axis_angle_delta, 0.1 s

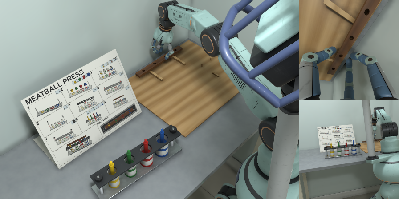R 634 -327 84, 19 -4 -98, 96 -21 19, 30, tips 0 -45 147, 10 6 147, -10 6 147. Base. Camera -61 787 1128, 39 -57 -73, -83 -56 0

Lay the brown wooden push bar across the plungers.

position: 0.7 0.0 -1.2; thumb: 0.0 0.0 0.0; index: 0.0 0.0 0.0; middle: 0.0 0.0 0.0
base: 0.0 0.0 0.0
